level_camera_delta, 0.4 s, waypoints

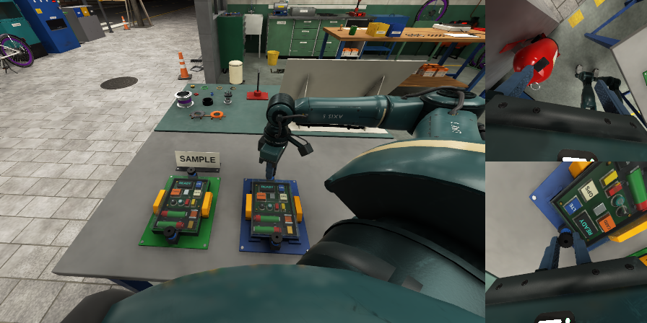R 90 413 386, 1 100 0, -46 0 -89, 25. L -568 243 -16, 0 100 0, 80 0 60, 110. Base. Head -37 44. Camera 480, 0 69 72, 100 0 0

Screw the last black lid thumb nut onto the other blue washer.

R501500501500499501476 L500500501 B500500500
